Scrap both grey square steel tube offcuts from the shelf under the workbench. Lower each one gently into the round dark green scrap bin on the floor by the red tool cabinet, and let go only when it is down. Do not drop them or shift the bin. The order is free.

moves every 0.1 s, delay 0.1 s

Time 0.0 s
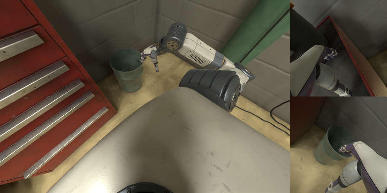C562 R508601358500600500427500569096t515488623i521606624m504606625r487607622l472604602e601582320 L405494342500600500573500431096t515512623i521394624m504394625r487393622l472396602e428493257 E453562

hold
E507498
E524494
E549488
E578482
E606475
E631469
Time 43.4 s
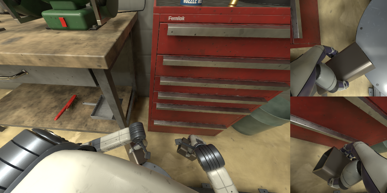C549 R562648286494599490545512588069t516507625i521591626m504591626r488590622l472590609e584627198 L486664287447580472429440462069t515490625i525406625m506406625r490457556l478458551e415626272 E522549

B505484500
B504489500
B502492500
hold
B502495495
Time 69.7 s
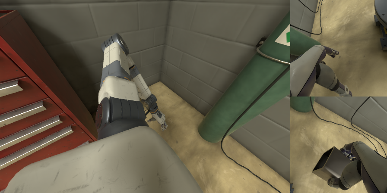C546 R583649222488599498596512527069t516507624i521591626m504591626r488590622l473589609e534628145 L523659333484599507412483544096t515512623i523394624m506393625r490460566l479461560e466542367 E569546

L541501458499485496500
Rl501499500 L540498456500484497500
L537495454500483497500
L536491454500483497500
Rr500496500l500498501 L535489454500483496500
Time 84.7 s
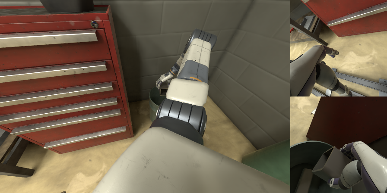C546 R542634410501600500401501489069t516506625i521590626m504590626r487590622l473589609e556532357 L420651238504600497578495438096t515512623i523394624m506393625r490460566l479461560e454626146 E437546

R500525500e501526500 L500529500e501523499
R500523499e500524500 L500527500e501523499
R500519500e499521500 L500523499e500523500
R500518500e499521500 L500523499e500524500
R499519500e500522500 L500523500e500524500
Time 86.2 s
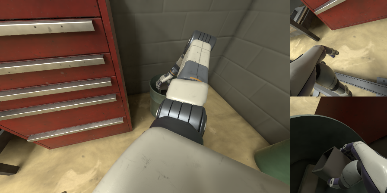C546 R542636410501600500401501489069t516506625i521590626m504590626r487590622l473589609e557533358 L420652238504600497578495438096t515512623i523394624m506393625r490460566l479461560e455626146 E437546

R500515500e499518499 L500519499e499524501
R500510500e499513499 L500514500e498521502
R500504500e499509500 L500507500e498512502
hold
hold
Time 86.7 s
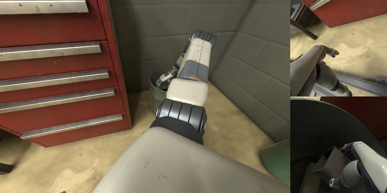C546 R542634410501600500401501489069t516506625i521590626m504590626r487590622l473589609e557532357 L420650238504600497578495438096t515512623i523394624m506393625r490460566l479461560e454626146 E437546

hold
hold
hold
R499512500500499501500
R499529500500498501500
R499543499500498501500
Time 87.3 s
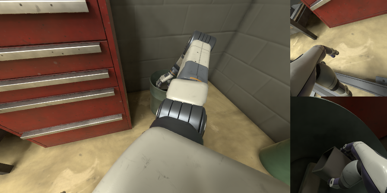C546 R542637411501600500401501488069t516506625i521590626m504590626r487590622l473589609e557534358 L420650238504600497578495438096t515512623i523394624m506393625r490460566l479461560e454626147 E437546

R499544500501498500500
R499542501501498500500
R499540501501498500500
R499532501501498501500
R499524501
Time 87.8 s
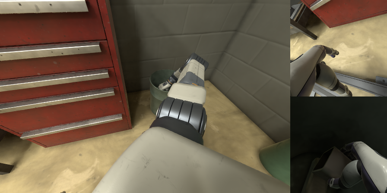C546 R541660410500600500401500484069t516506625i521590626m504590626r487590622l473589609e560556358 L420650238504600497578495438096t515512623i523394624m506393625r490460566l479461560e454626146 E437546

R499516501
R500511500
R500508500500500500500
R500507501
R499507501
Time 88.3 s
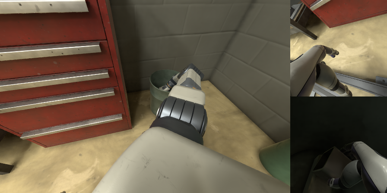C546 R541668410500600500401500483069t516506625i521590626m504590626r487590622l473589609e559569356 L420650238504600497578495438096t515512623i523394624m506393625r490460566l479461560e454626146 E437546

R500506501
hold
R501503499
R501503499
Rt497534494r500495501
hold
R500506499t498518499i500491500m500495499r500497500
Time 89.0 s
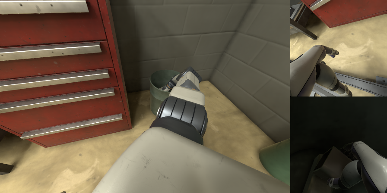C546 R541670411499600501401499483069t517506624i521590626m504590625r487589622l473589609e559572356 L420650238504600497578495438096t515512623i523394624m506393625r490460566l479461560e454626147 E437546

Rt501500500i500499500m500499500r500500499
Rt500498500i500502500m500502500r500502499l500502499
Rt500496500i500504500m500504500r500505500l500504499
R501503498t499488499i500510500m500511500r500510500l499510496
Rt498482497i500513499m500515500r500516500l499516493
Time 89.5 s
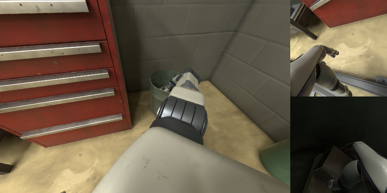C546 R541671411499600501401500483077t518502624i521594626m504593625r487593621l473591608e558574356 L420650238504600497578495438096t515512623i523394624m506393625r490460566l479461560e454626147 E437546

Rt498487498r500512500
Rr500506500l499506496
Rt499500501
hold
hold
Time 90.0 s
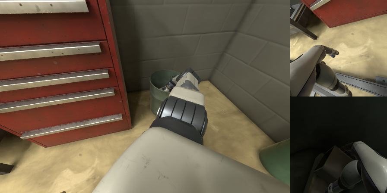C546 R541671411500600500401500483096t515486623i521605624m503607625r487607621l472602604e558574356 L420650238504600497578495438096t515512623i523394624m506393625r490460566l479461560e454626147 E437546

hold
R500494500
R500483501
R500470501
R500460501
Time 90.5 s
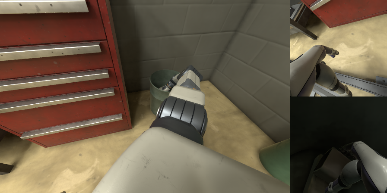C546 R541667411500600500401500483096t515487623i521605624m504607625r487607622l472602604e559571356 L420650238504600497578495438096t515512623i523394624m506393625r490460566l479461560e454626146 E437546

R500453499500501500500
R501448499500502500500
R501444499500503500500
R501444500500503500500
R501444500499503500500
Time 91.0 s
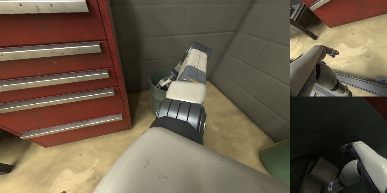C546 R541643411500600501401500486096t515487623i521605624m504607625r487606622l472602604e558543359 L420650238504600497578495438096t515512623i523394624m506393625r490460566l479461560e454626147 E437546

R500444500
R500444500
R500444500
R500445500
R499444500
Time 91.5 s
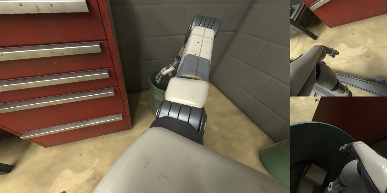C546 R542616411500600500401500488096t515487623i521605624m504607625r487606622l472602604e553521355 L420650238504600497578495438096t515512623i523394624m506393625r490460566l479461560e454626147 E437546

R499445495
R498447488
R497452478
R495458469
R495465465
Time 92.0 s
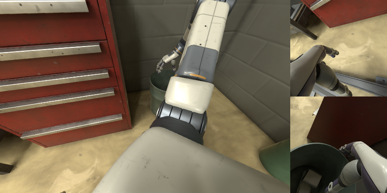C546 R540590405500600500401500488096t515487623i521605624m504607625r487606622l472602604e550502346 L420650238504600497578495438096t515512623i523394624m506393625r490460566l479461560e454626146 E437546

R495472468
R497481478e493478480
R498490489
hold
hold
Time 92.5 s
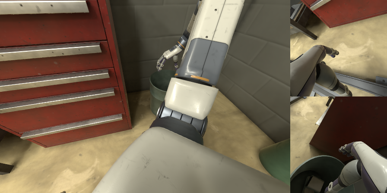C546 R539580394500600501401500488096t515487623i521605624m504607625r487606622l472602604e547488335 L420650238504600497578495438096t515512623i523394624m506393625r490460566l479461560e454626147 E437546

hold
R500500500
hold
hold
hold
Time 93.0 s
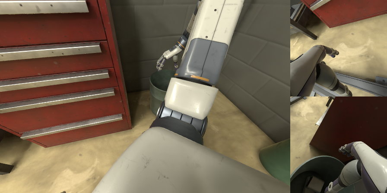C546 R539580394500600500401500488096t515487623i521605624m504607625r487606622l472602604e547488335 L420650238504600497578495438096t515512623i523394624m506393625r490460566l479461560e454626147 E437546

hold
hold
hold
hold
hold
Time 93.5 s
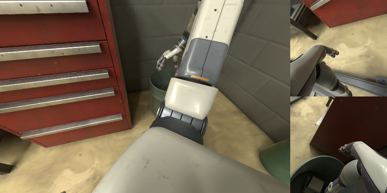C546 R539580394500600500401500488096t515487623i521605624m504607625r487606622l472602604e547488335 L420650238504600497578495438096t515512623i523394624m506393625r490460566l479461560e454626146 E437546

done
